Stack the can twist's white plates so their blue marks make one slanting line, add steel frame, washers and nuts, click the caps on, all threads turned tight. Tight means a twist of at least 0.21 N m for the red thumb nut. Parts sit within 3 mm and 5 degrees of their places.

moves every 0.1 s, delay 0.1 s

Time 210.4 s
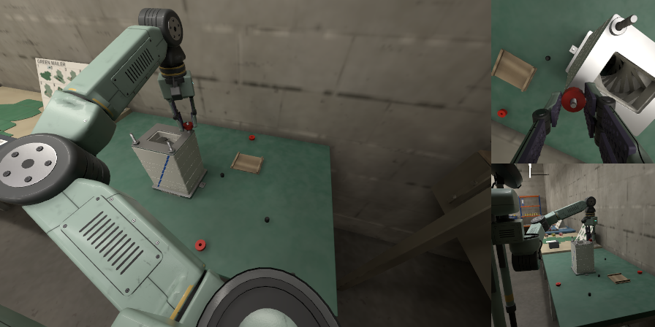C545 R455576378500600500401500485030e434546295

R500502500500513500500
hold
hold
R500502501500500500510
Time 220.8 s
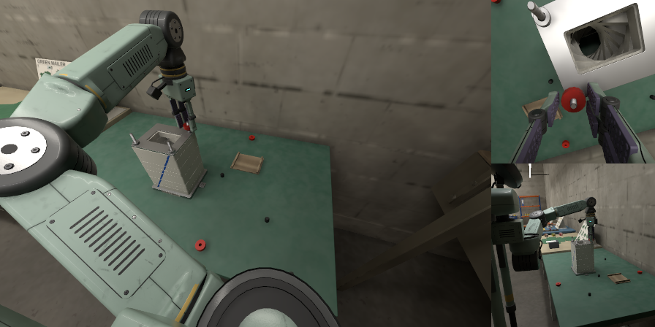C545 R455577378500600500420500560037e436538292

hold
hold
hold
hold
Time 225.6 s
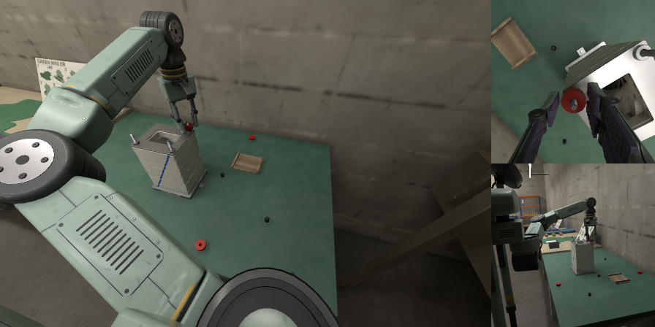C545 R455577378500600500430500428037e434543294

R499500500501440500500
R500500500500439500500
R500500500500439499500e501498500
R500500500501439499500
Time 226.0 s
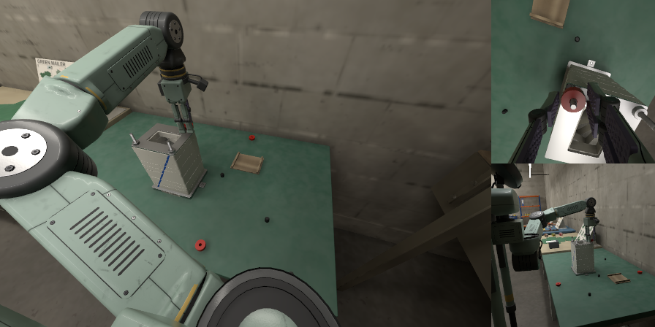C545 R454577378500600500512500401037e435538292

R499500500500441500500e501497498
R500499500500441500500e500501502
R500500500500440500500
R500501500500439500500e499502500
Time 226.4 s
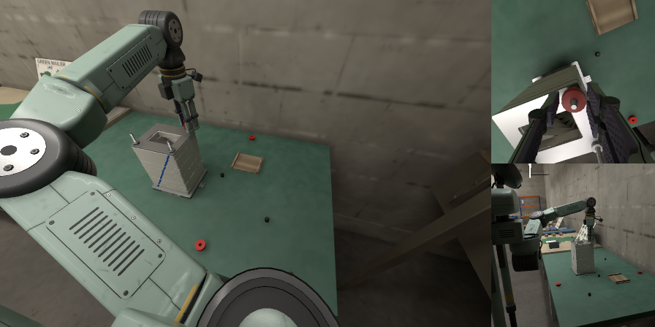C545 R454577378500600500584500446037e435538292

R500500499500440500500e499503501
R500500500500439500500
R500500500500439500500e500501500
R500499499500439500500
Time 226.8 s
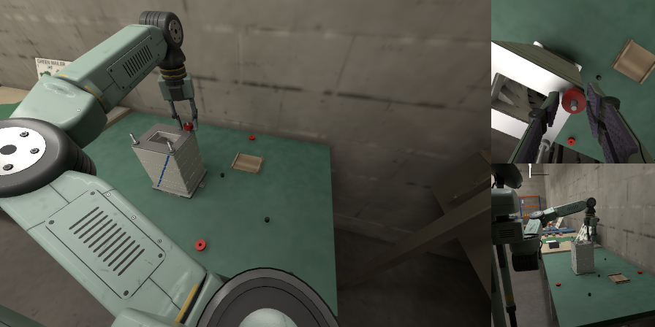C545 R454577378499600500595501531037e436538292

R500500500500440500500e500501501
R500500500500441500500e499503501
R501501500500440500500
R501500500500439500500e499502500
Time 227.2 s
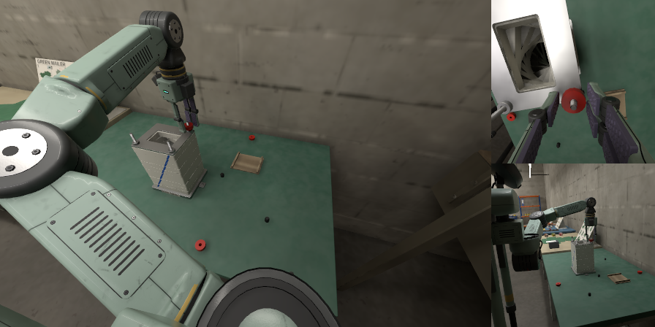C545 R454577378500600500537501593037e435538292

R501499500500439500500
R500500500500439500500e500500499
R500500500500439500500e499503500
R500500500500445500463
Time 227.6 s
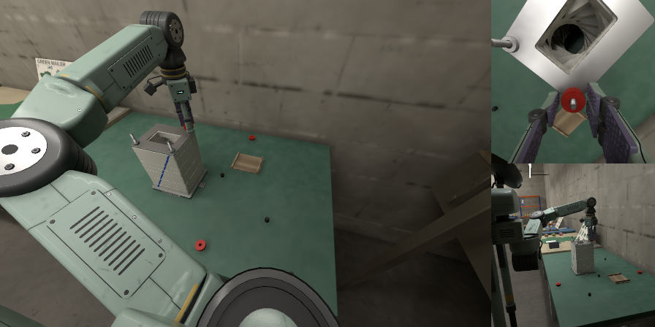C545 R454577378500600499450500587037e436538292

R500500500500465500500
R500500500501486500500
hold
R500500500500500500500
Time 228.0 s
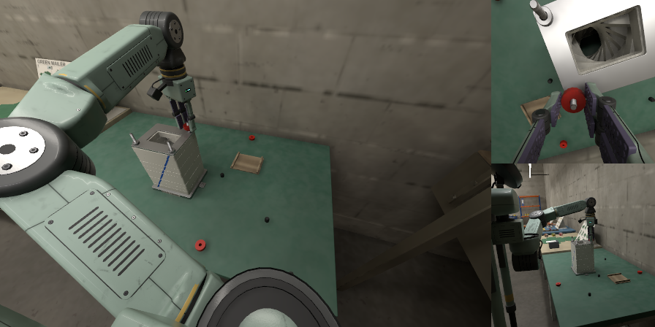C545 R454577378500600500419500559030e436537292

hold
R500500500500504500500
R500500500500524500500
R500500500500547500500
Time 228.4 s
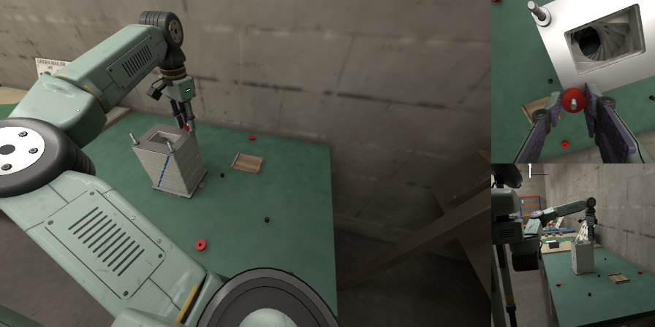C545 R454577378500600500423500564030e436538292

R500500500500557500500e496514505
R500500500500560500500
R500500500500561500500
R500500500500560501500
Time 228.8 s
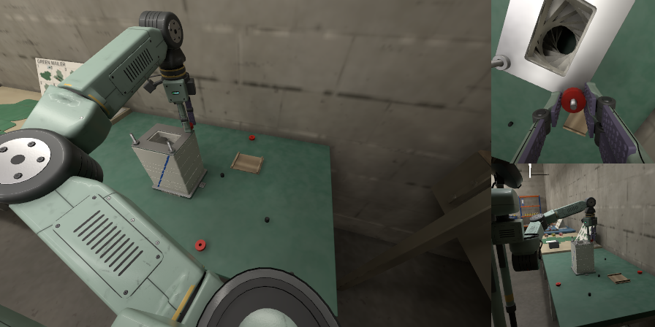C545 R454577378500600500495500600030e434542293

R499500500500560501500
R499500500500560500500e500500500
R499500500500560500500
R499500500500561500500
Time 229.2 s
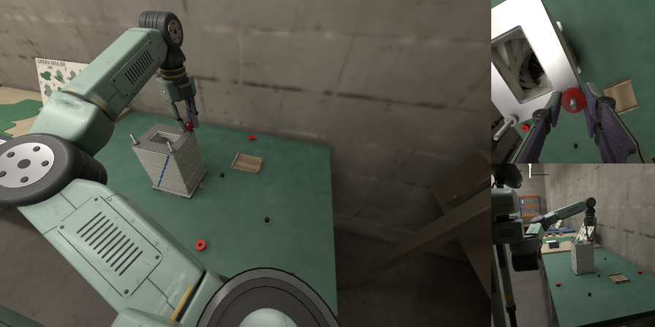C545 R454577378500600500574500567030e434545294

R500500500500560501500e501497500
R500500500500560501500
R499500500500561501500
R499500500500560501500e500501501
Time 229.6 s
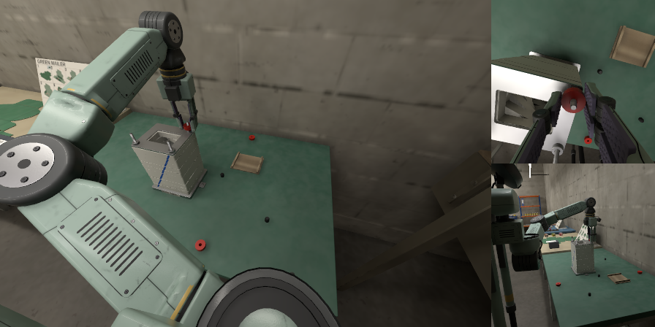C545 R454577378500600500599500485030e434545294

R500500500500559501500e501494497
R500500500500560501500
R500500500500560501500
R500500500501561501500e500497499
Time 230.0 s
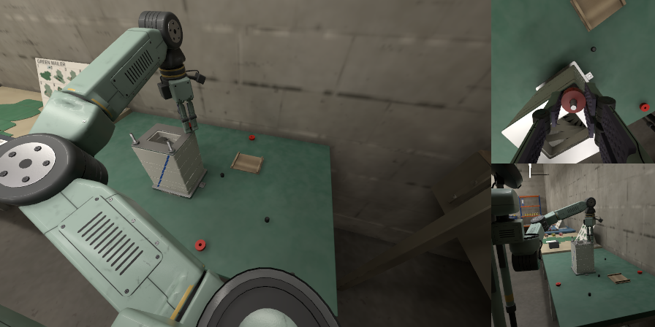C545 R454577378501600500552500415030e434545295

R500500500501561501500
R500500500501560501500
R500500500501561500500e500497498
R500500500500560500500
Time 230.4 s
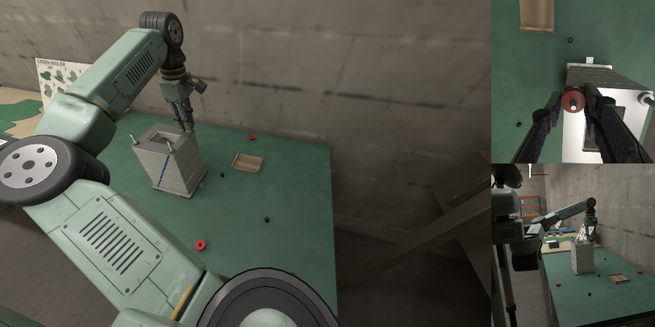C545 R454577378500600500467500406030e434546295

R500501500500561500500e500501500
R500500500500560500500
R500501500500561500500
R500501500500556500500
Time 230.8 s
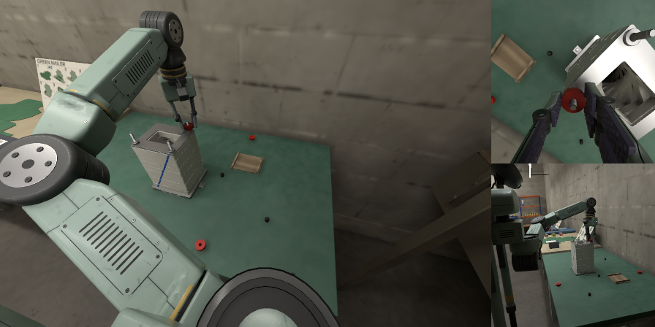C545 R454577378500600500406500466030e434546295

R500500500500536500500
R500500500500515500500
hold
hold
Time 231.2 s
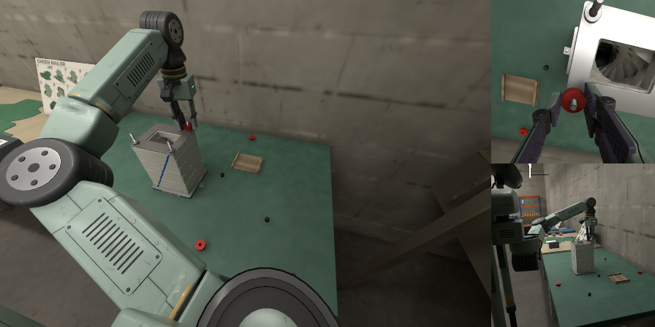C545 R455577378500600500400500509030e433548296

R500500500500499500510
R500500500500499500507
hold
hold
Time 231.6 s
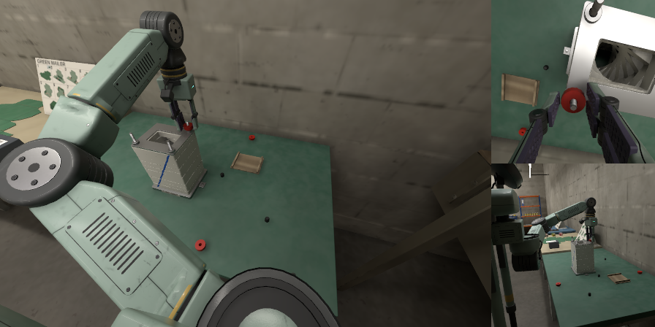C545 R455577378500600500400500508037e433548296

R500500500500497500500
R500500501500477500500
R500500501500456500500
R500500500500445500500
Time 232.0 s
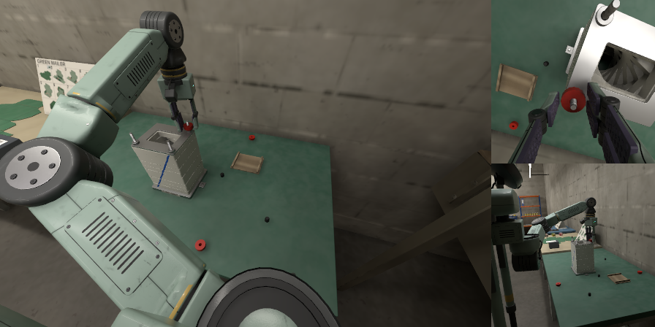C545 R454577378500600500401500486037e434548296

R500500500501442500500
R500500500501443500500
R499500500500443499500
R499500500500443499500
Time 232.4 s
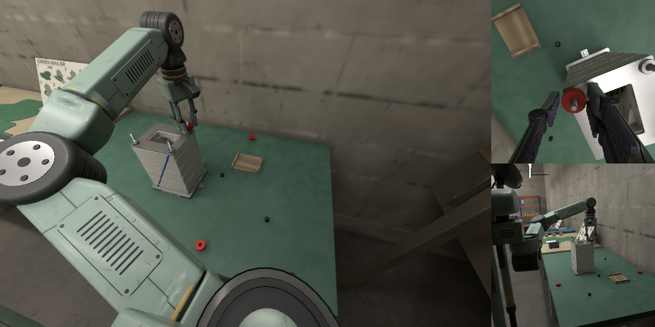C545 R455577378500600500444500417037e434544294

R499500500500443500500
R500500500500444500500
R500500500500442500500e504486495
R500500500500442500500e502492497
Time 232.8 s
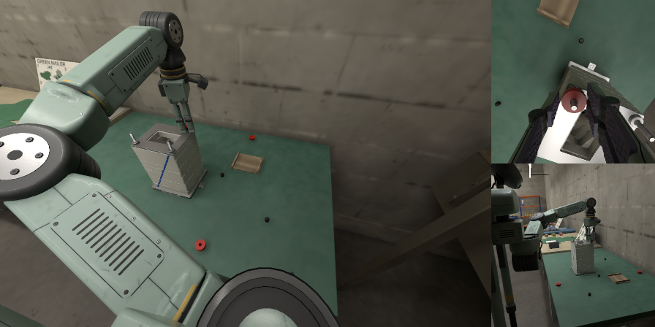C545 R454577378500600500524500403037e435540293

R500499500500444500500e500499499
R500500500500443500500
R499500500500442500500e499503500
R500500499501443500500
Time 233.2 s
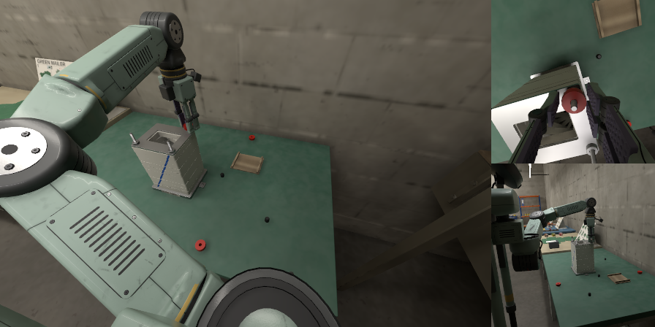C545 R454577378500600500588500453037e436538292

R500501499500444500500
R500499499500444500500e500501501
R500499500500443500500
R500501500500442500500e499501500
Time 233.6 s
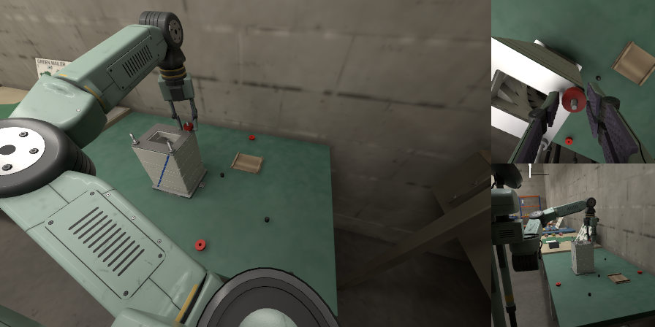C545 R454577378500600500594500534037e435538292

R500500500500443500500e499503502
R501500500500444500500
R501500500500444500500e500501500
R500499500500443500500e499503500
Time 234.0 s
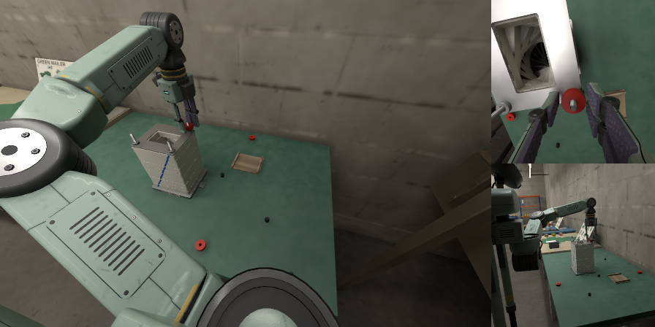C545 R454578378500600500537501593037e435538292

R500500500500443500500
R500500500500444500500e500499499
R500500500500446500463e499503500
R500501500500466500500
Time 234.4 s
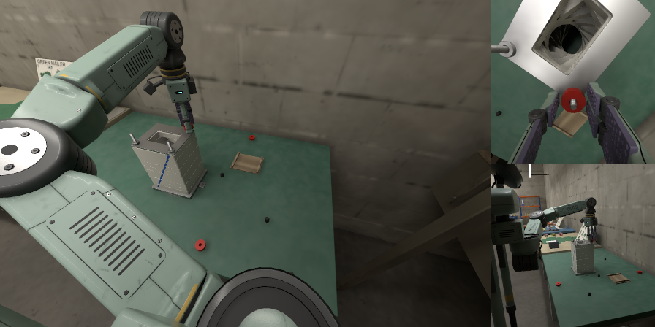C545 R454577378500600500457500590037e435538292

R500500500500487500500
hold
hold
hold
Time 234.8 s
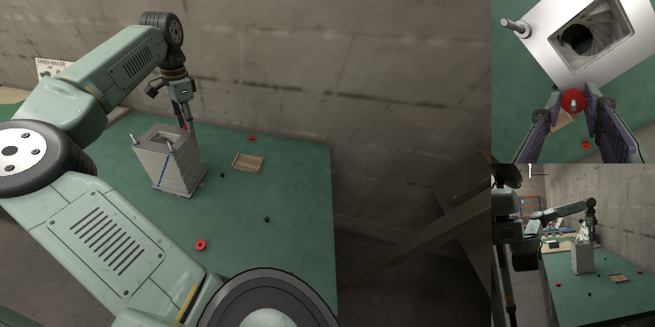C545 R454578377500600499439500579030e435538292

hold
hold
R500499500500504500500
R500499500500525500500
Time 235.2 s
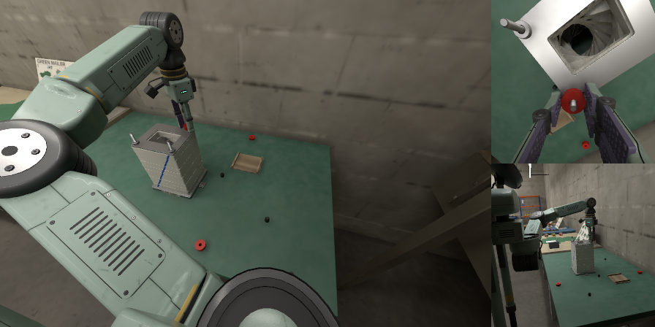C545 R454578377500600499440500580030e435538292

R500500500500546500500
R500500500500556500500
R500500500500559500500
R500500500500560500500
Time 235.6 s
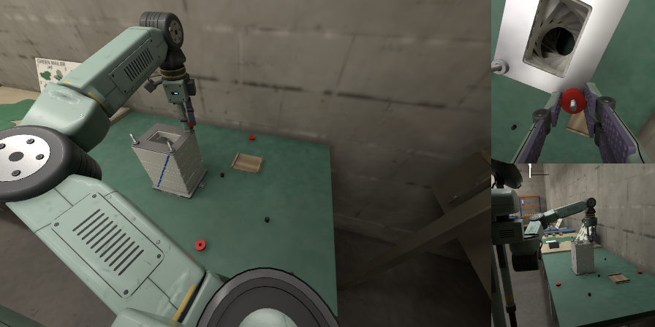C545 R454578378500600500501500600029e435541293

R500500500500559500500
R500500500500559500500
R500500500500560500500e500499500
R500500500500559500500
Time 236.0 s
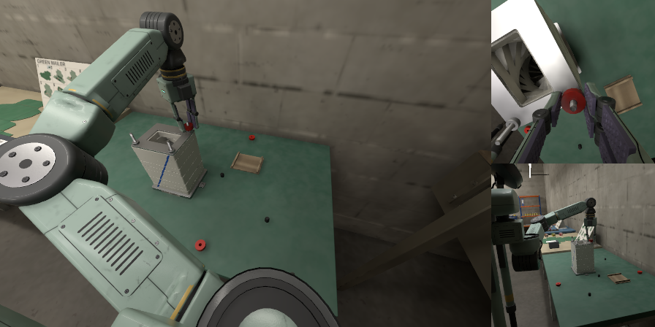C545 R454578378500600500577500564029e434545295

R499500500500560500500
R499500500500560500500e500498499
R499500500500559500500
R499500500500559500500
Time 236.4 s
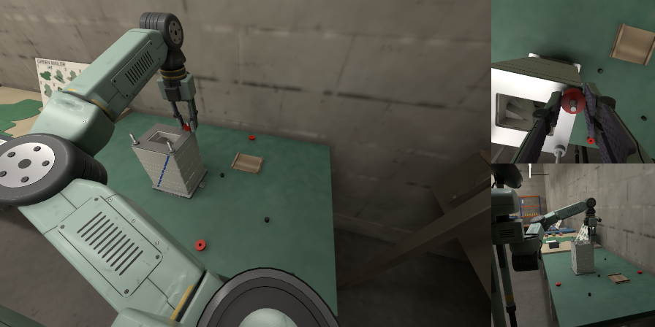C545 R454578378500600500598500482029e434545294

R499500500500559500500e500500500
R499500500500561501500e501495498
R499500500500561501500
R499500500500560500500
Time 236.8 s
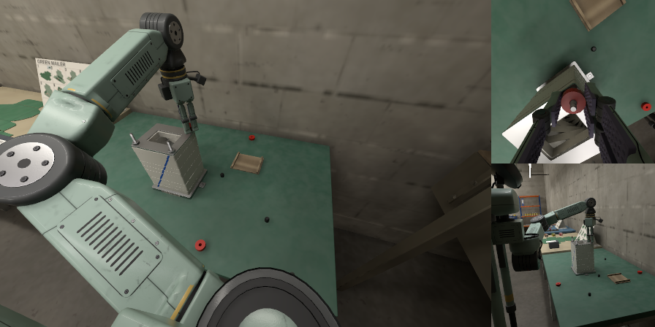C545 R454578378500600500551500414030e434545294

R499499501500558500500e501496499
R499499501501547500500
R499499501501534501500
R499499501501524501500
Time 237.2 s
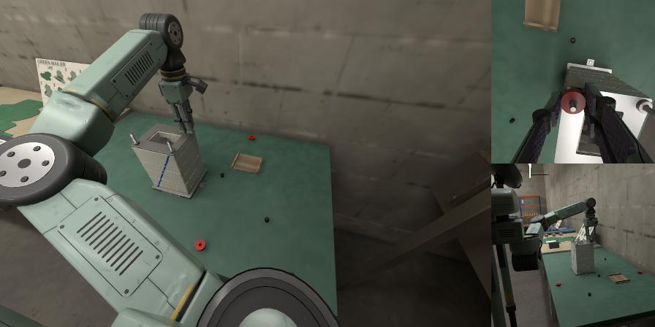C545 R454578378501600500481500402030e433545294

R499499501500517500500
R499499501500512500500
R499499501500509500500
hold
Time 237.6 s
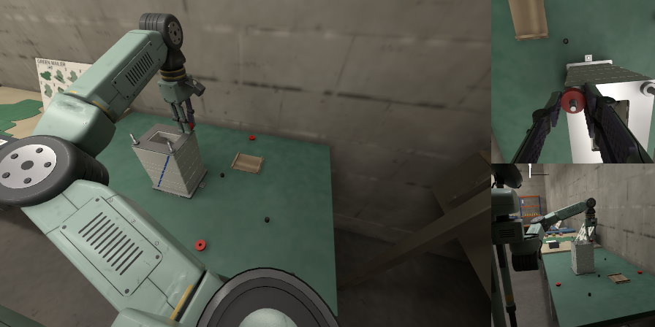C545 R454578378501600500461500408030e433546295

hold
R500499500501502501510
hold
R500499500500501500500
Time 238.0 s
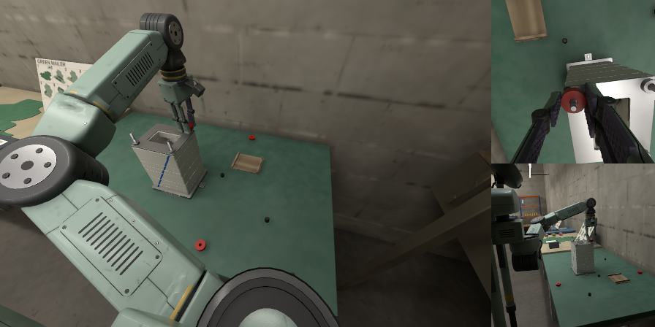C545 R454578378500600500458500409034e433546295

hold
hold
hold
R500494500
R500488500
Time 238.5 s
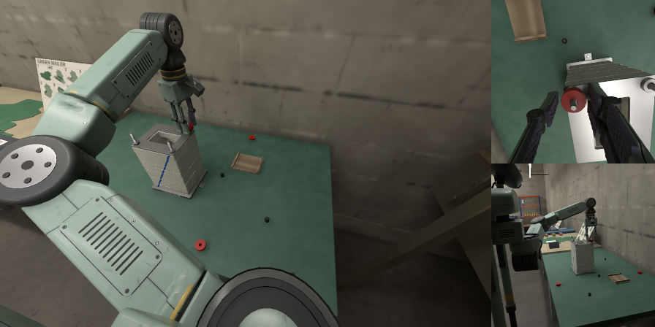C545 R454578378500600500457500410040e433546295

R500479500
R500475500
R501477500
R501485500
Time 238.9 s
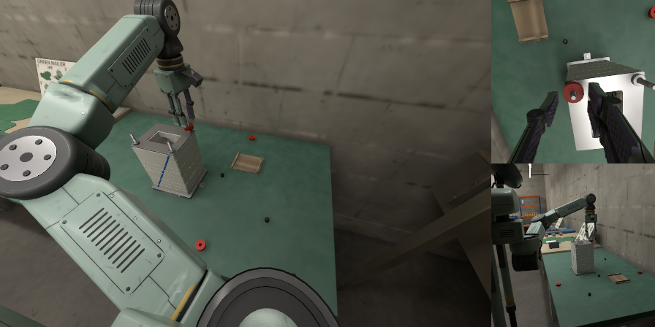C545 R454570378500600500458500409040e436542296

R500492500
hold
hold
hold
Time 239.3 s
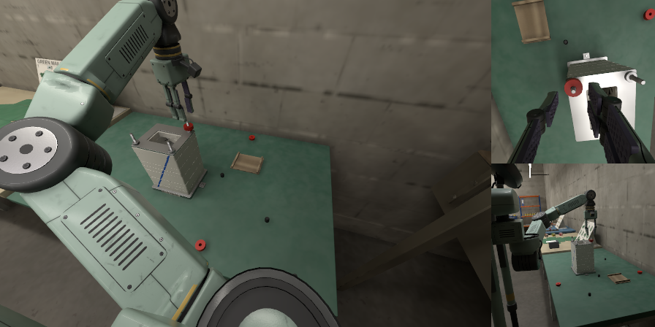C545 R454566378500600500457500410040e437540296

B501503500
B504509500
B508519499
B512527499
B514533498
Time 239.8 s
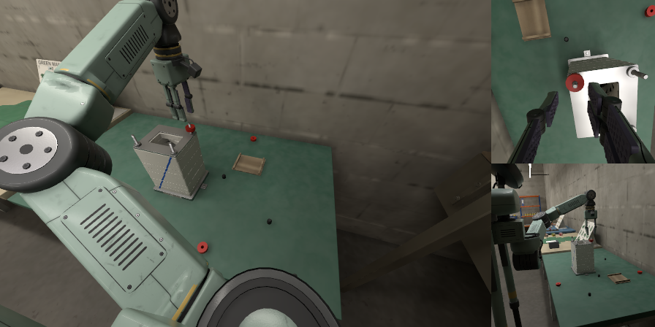C545 R454566378500600500457500409040e437540297

B515535499
B514533499
B512528499
B509521499
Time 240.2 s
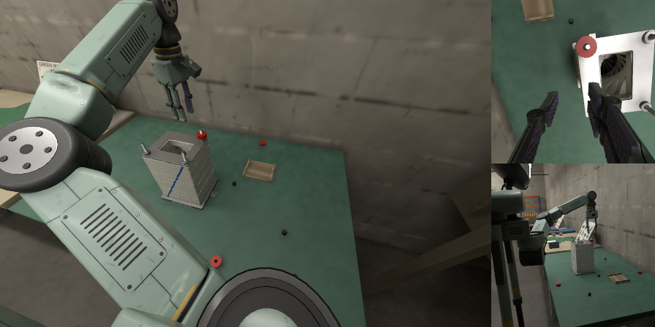C545 R454566378500600500458500409040e437540296

B505511499
hold
hold
hold
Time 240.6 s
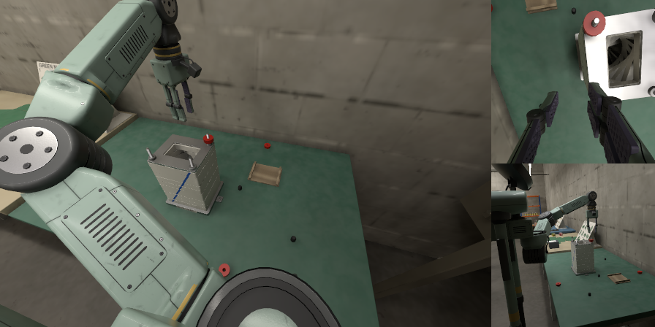C545 R454566378500600500458500409040e437540296

hold
hold
hold
R507500504500499500500
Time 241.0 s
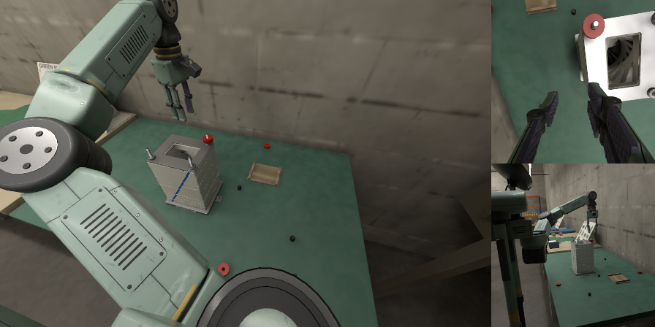C545 R454566378500600500457500409040e437540296

R516501509500498500500
R529505517500496500500
R539510523500494500500
R544517527500493500500
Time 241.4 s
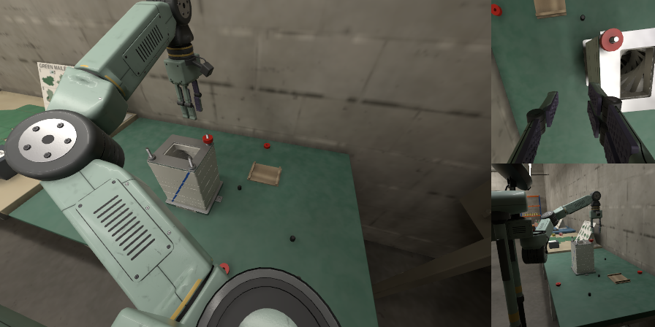C545 R463567383500600500462500408040e440540301

R545524527500493500500
R545531526501493500500
R542536525501492500500
R541539524501492500500
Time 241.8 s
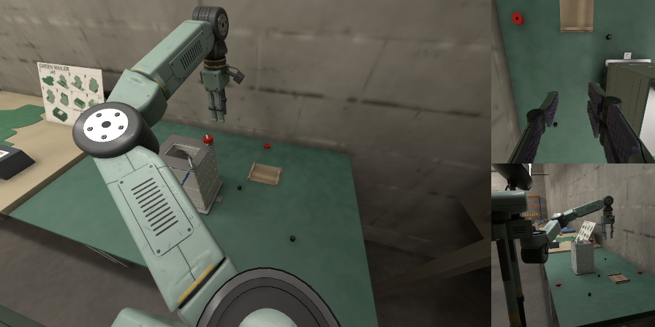C545 R482578394500600500472500404040e450543313

R541540525501493500500
R542540525501493500500
R541539524500493500500
R541539524501492499500
